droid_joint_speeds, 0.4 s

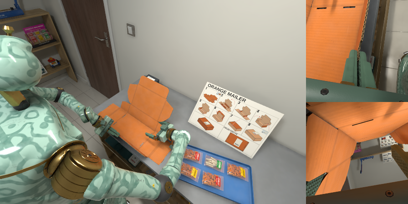R joints 40 37 -40 70 142 -87 115, 499 -169 881, -1 92 -39, -100 0 2, 110. L joints 46 34 -85 129 38 -69 16, 328 -25 876, 33 -61 -72, -91 0 -42, 3. Torso joints 345. Base. Camera 62 -488 1657, 56 43 -71, 62 -78 2

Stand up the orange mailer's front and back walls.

[0.13, -0.10, -0.04, -0.23, 0.03, -0.11, 0.00, 0.00, 0.00, 0.00, 0.00, 0.01, 0.00, -0.01, 0.01, 1.00, 0.000, 0.000, 0.000, 0.000]
